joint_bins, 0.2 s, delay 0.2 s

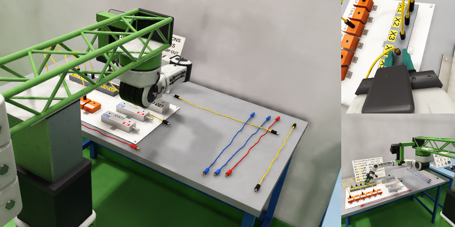R joints 1 79 -92 86 105 -48 -38, 747 497 905, -29 65 -70, 92 40 0, 26. Torso joints 390. Base. Camera -639 -631 1813, 76 39 -53, 50 -86 8

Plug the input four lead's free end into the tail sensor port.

130 129 129 130 128 127 128 69 128 128 128 128
